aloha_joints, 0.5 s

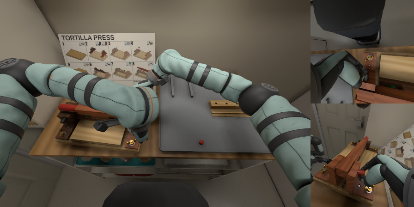R joints 78 28 -61 79 135 -78 10, 439 75 106, -52 10 -85, 20 98 0, 0, tips 6 36 100, 14 46 104, 6 38 53. L joints 89 39 -72 133 122 -120 16, 335 83 115, 56 47 -69, 46 51 72, 0, tips 17 -37 68, 14 -40 105, 5 -37 62. Torso joints 237. Base. Camera 146 2 504, 61 1 -79, 1 -100 0
[1.556, 0.686, -1.258, 2.318, 2.121, -2.098, 0.281, 0.00, 0.017, -0.037, 0.068, 0.014, -0.040, 0.105, 0.005, -0.037, 0.062, 1.366, 0.494, -1.072, 1.374, 2.351, -1.357, 0.168, 0.00, 0.006, 0.036, 0.100, 0.014, 0.046, 0.104, 0.006, 0.038, 0.053, 0.237, 0.000, 0.000, 0.000]

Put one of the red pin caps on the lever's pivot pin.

[1.549, 0.691, -1.254, 2.305, 2.106, -2.106, 0.264, 0.00, 0.017, -0.037, 0.068, 0.014, -0.036, 0.103, 0.005, -0.037, 0.062, 1.346, 0.587, -1.097, 1.563, 2.168, -1.151, 0.364, 0.00, 0.017, 0.064, 0.083, 0.021, 0.014, 0.081, 0.006, 0.038, 0.053, 0.238, 0.000, 0.000, 0.000]
